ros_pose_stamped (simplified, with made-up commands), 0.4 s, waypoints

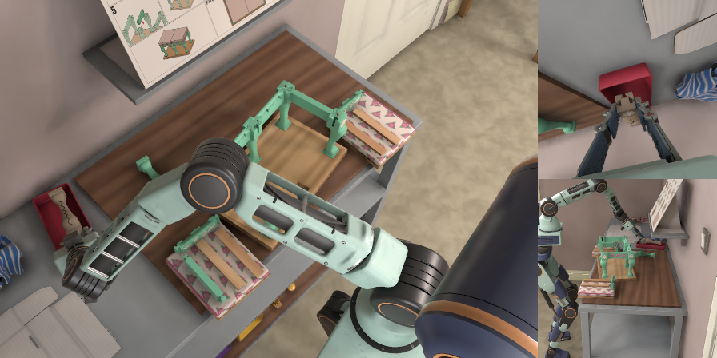R 698 195 843, 64 -29 -71, 40 92 -1, 33. Base. Camera 64 385 1966, 28 -44 -85, -83 -56 2
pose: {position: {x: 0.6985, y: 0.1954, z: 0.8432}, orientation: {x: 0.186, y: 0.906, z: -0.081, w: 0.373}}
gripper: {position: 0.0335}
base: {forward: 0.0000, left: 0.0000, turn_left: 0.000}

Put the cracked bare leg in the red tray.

pose: {position: {x: 0.7084, y: 0.2045, z: 0.8292}, orientation: {x: 0.182, y: 0.905, z: -0.079, w: 0.377}}
gripper: {position: 0.0005}
